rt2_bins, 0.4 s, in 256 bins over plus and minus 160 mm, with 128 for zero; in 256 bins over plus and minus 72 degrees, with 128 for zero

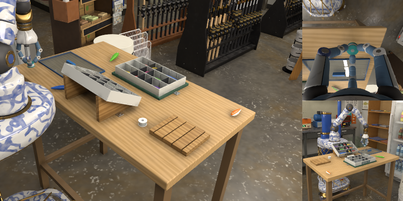R 310 338 53, 0 1 -100, 50 87 1, 26, tips 0 -21 146, 18 10 146, -18 10 146. Base. Camera -213 -868 647, 63 56 -53, 70 -72 6

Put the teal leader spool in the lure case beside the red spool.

0 170 71 155 128 128 128 235 128 128 128 128 128 128 128 128 128 128 128 128
